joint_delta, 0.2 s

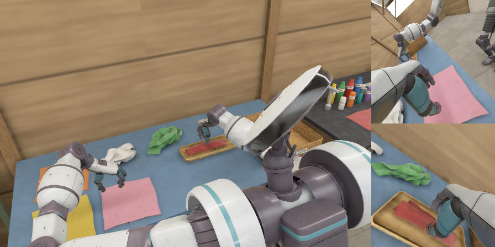R joints 69 20 -33 75 23 -75 25, 922 -176 879, -2 0 -100, 100 -1 -2, 43, tips 21 26 154, 30 89 155, 6 89 155. L joints 70 62 -44 89 105 -80 -74, 685 398 956, 9 0 -100, 0 100 0, 56, tips 21 -20 154, 30 -96 154, 6 -96 155. Torso joints 482. Base. Camera -342 420 1898, 78 -30 -55, -38 -92 -4

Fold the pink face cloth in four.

R500502501507498499502499t500500500i500500500m500500500 L500500500500500500500499t500500500 B500500500
